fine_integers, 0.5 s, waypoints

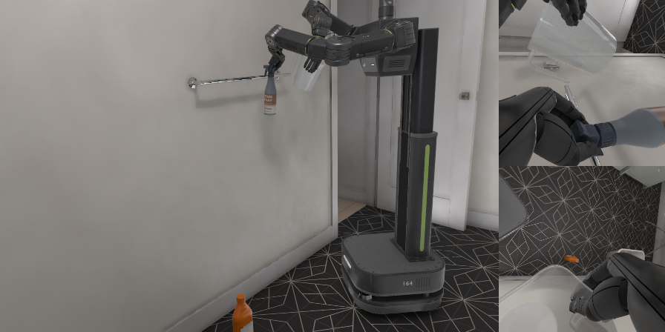R 390 -9 1193, 31 -55 -78, 6 82 -56, 0, tips 13 36 105, 17 46 105, 3 44 105, -11 39 102, -24 41 92. L 572 -11 1206, 48 -50 -72, 71 71 -2, 15, tips 12 -26 104, 16 -53 105, 3 -53 104, -11 -53 102, -24 -51 92. Camera 726 1750 1222, -1 -97 -26, -100 3 -6
38950,-945,119307,-560,26968,-8462,0,1295,3592,10461,1724,4554,10541,286,4397,10463,-1069,3894,10188,-2363,4139,9181,57155,-1065,120594,9148,22313,-3888,1472,1204,-2593,10378,1609,-5320,10471,317,-5329,10445,-1104,-5283,10192,-2354,-5107,9215

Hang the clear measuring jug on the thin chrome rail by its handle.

38907,-877,121541,-564,26944,-8505,28,1600,6605,8760,1607,2066,9060,342,3934,10245,-941,3634,10014,-2357,4135,9181,57154,-1020,122806,9132,22290,-3897,4,1454,-6199,8366,1676,-3131,9485,376,-4340,10033,-1015,-4694,10030,-2350,-5103,9217
